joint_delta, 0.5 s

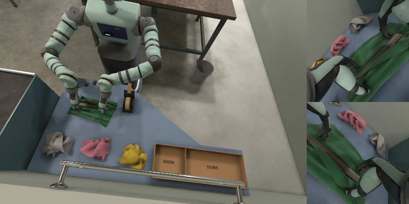R joints 74 40 -43 90 82 -108 92, 627 -116 20, -21 8 -97, 97 -7 -22, 54, tips 13 6 104, 18 73 105, 4 72 105. L joints 102 42 -85 87 86 -75 95, 627 34 24, -15 -6 -99, -99 7 15, 55, tips 12 -5 105, 18 -73 105, 3 -73 105. Torso joints 119. Base. Camera 961 297 875, -44 5 -90, -12 99 11

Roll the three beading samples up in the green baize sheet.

R497499500501476513493516t500494500i500505500m500513500 L498501499506481504510504t500502500i500499500m500498500
